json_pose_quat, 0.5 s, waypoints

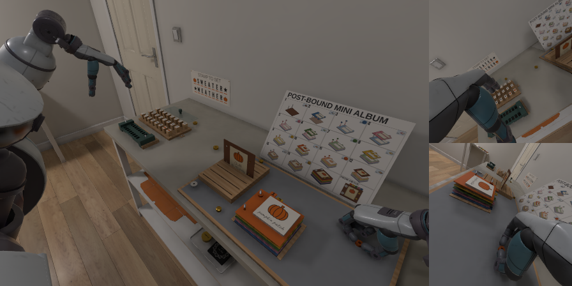R 782 -368 792, 1 4 -100, 21 98 4, 3, tips 24 40 133, 27 71 135, 9 54 88. L 490 527 1083, 0 0 -100, -100 0 0, 119, tips 21 14 152, 30 -130 154, 6 -130 154. Base. Camera 279 -374 1353, 53 65 -55, 76 -65 -3
{"right": {"position": [0.782, -0.368, 0.792], "rotation": [0.002, 0.106, 0.994, 0.019], "gripper": 0.003, "thumb": [0.024, 0.040, 0.133], "index": [0.027, 0.071, 0.135], "middle": [0.009, 0.054, 0.088]}, "left": {"position": [0.490, 0.527, 1.083], "rotation": [0.000, -0.707, 0.707, 0.000], "gripper": 0.119, "thumb": [0.021, 0.014, 0.152], "index": [0.030, -0.130, 0.154], "middle": [0.006, -0.130, 0.154]}, "base": [0.000, 0.000, 0.000]}

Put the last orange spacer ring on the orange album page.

{"right": {"position": [0.782, -0.368, 0.797], "gripper": 0.000, "thumb": [0.025, 0.047, 0.130], "index": [0.028, 0.063, 0.133], "middle": [0.009, 0.055, 0.084]}}
